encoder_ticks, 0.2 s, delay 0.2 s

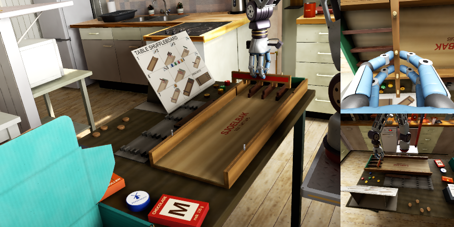R joints 36 17 113 0 50 -124, 685 -283 124, 0 0 -100, 4 100 0, 6, tips 19 -12 146, 18 11 147, -18 11 146, -18 -12 146. Torso joints 362. Base. Camera 227 961 543, 55 -74 -39, -82 -55 -12
2462,2246,3328,2051,2617,635,6,19,-12,146,18,11,147,-18,11,146,-18,-12,146,362,0,0,2048

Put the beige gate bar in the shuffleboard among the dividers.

2474,2255,3338,2048,2603,611,0,19,1,140,18,-10,137,-18,-9,137,-18,8,137,362,0,0,2048
